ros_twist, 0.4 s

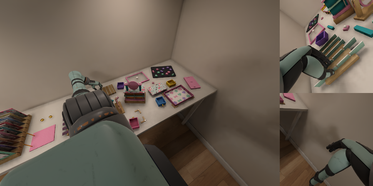R 397 -198 237, 0 0 -100, 100 0 0, 81, tips 13 -10 103, 18 89 104, 3 90 105. L 69 754 48, 0 -1 -100, -99 11 0, 13, tips 12 -27 104, 18 -52 105, 3 -52 105. Base. Head 55 47. Camera 68 67 637, 35 56 -75, 82 -57 -5

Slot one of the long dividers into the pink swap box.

right_twist: {linear: {x: 0.000, y: 0.000, z: 0.000}, angular: {x: 0.00, y: 0.00, z: 0.00}}
right_gripper: {position: 0.081}
right_thumb: {thumb_x: 0.000, thumb_y: 0.000, thumb_z: 0.000}
right_index: {index_x: 0.000, index_y: 0.000, index_z: 0.000}
right_middle: {middle_x: 0.000, middle_y: 0.000, middle_z: 0.000}
left_twist: {linear: {x: 0.000, y: -0.002, z: -0.041}, angular: {x: 0.00, y: 0.00, z: 0.00}}
left_gripper: {position: 0.013}
left_thumb: {thumb_x: 0.000, thumb_y: 0.000, thumb_z: 0.000}
left_index: {index_x: 0.000, index_y: 0.000, index_z: 0.000}
left_middle: {middle_x: 0.000, middle_y: 0.000, middle_z: 0.000}
cmd_vel: {linear: {x: 0.000, y: 0.000}, angular: {z: 0.000}}
head: {pan: 0.00, tilt: 0.00}
